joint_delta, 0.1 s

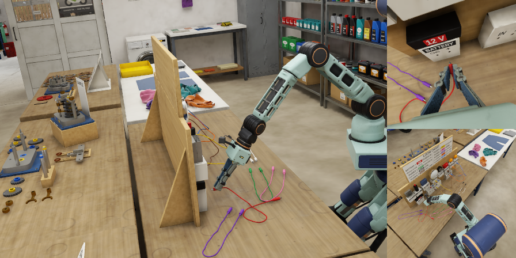R joints -28 41 0 97 -24 8 28, 637 307 69, 53 22 -82, 39 -92 0, 10. Torso joints 293. Base. Camera 365 1752 855, 22 -91 -34, -97 -20 -10

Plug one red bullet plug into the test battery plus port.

R499504499496500499500490 B500500500
